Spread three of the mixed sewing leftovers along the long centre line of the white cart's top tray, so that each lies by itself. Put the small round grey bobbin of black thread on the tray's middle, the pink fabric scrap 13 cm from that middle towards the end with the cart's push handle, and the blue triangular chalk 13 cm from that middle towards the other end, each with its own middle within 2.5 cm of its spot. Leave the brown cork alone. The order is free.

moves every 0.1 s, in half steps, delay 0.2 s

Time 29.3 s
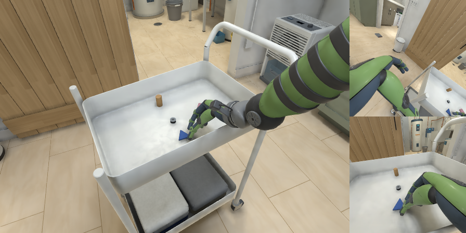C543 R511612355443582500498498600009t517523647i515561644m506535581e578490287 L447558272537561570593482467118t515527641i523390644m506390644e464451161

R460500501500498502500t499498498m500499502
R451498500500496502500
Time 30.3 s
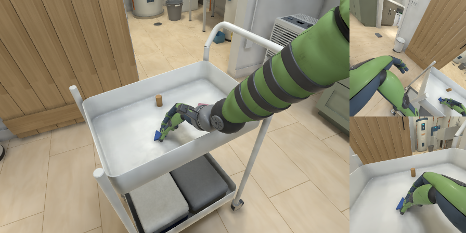C543 R487614355437578497493498600007t517525646i515561644m506534582e569500288 L447558272537561570593482467118t515527641i523390644m506390644e464451161

R449498500501502504500t500496498
R463498498
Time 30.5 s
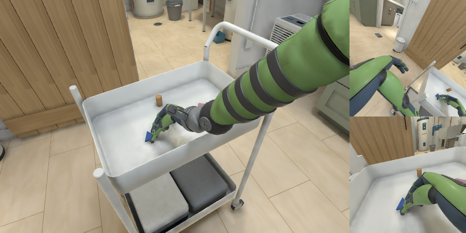C543 R481614355436576496493498600007t516525646i515560643m505534582e566502288 L447558272537561570593482467118t515527641i523390644m506390644e464451161

R473498498
R486498498
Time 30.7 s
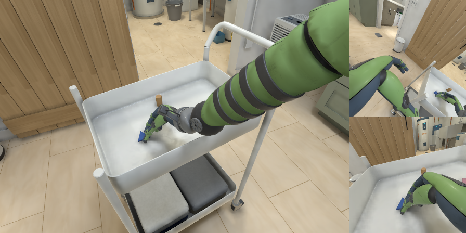C543 R476614355435576496493499600006t517526646i515560643m505534582e563504287 L447558272537561570593482467118t515527641i523390644m506390644e464451161

hold
Rt499494499i500500501
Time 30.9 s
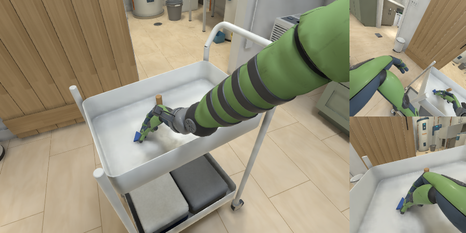C543 R473614355434575497493498600005t517527646i515560643m505534582e561505286 L447558272537561570593482467118t515527641i523390644m506390644e464451161

hold
hold
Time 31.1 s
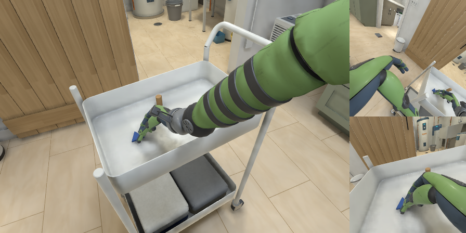C543 R472614355434575497493498600005t517527646i515560643m505534582e560505286 L447558272537561570593482467118t515527641i523390644m506390644e464451161

Rt499496499
R504496499t499493499i500503499
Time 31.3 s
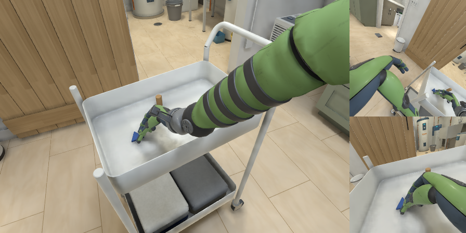C543 R472614355434575497493498600007t517525647i515561644m505534582e560505286 L447558272537561570593482467118t515527641i523390644m506390644e464451161

R508492499t499487499i500508499
R510484498t499482499i500514500
R512476496t499483498i500512500
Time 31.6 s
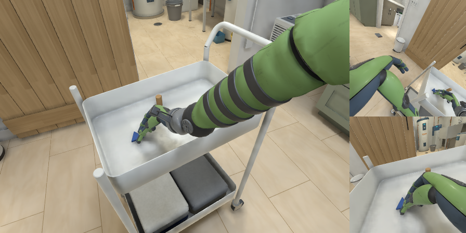C543 R472614355434575497493498600008t517524647i515561644m505534582e560505286 L447558272537561570593482467118t515527641i523390644m506390644e464451161

R512460490m501500500
R515440481t499494499
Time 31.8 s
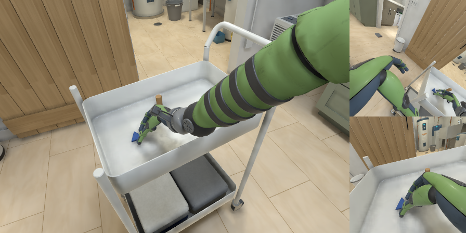C543 R473613355434575497493498600020t516516647i515569644m505534583e560505286 L447558272537561570593482467118t515527641i523390644m506390644e464451161

R524416472e521424466
R535400458
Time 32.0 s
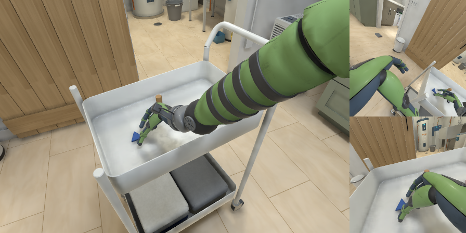C543 R474611354434575497493498600031t516509646i515575644m505534583e561502285 L447558272537561570593482467118t515527641i523390644m506390644e464451161

R548394445t499498500m501500499
R558398435
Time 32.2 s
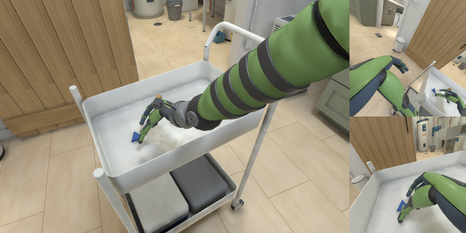C543 R475605353434575497494498600033t516507646i516576644m506534583e563497283 L447558272537561570593482467118t515527641i523390644m506390644e464451161

R562408433
R560422435
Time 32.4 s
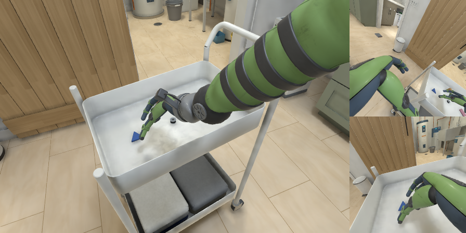C543 R478596349434575498494498600034t516506646i516576644m506534583e566488279 L447558272537561570593482467118t515527641i523390644m506390644e464451160

R554440444m500500499
R539458455
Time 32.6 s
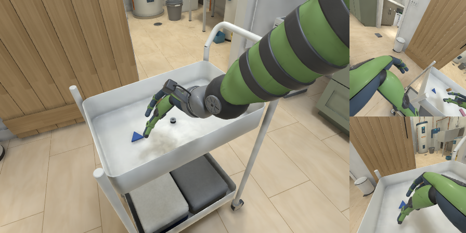C543 R483588343434575498494498600034t516505646i516576644m507533582e571480274 L447558272537561570593482467118t515527641i523390644m506390644e464451160

R526476471
R514488486
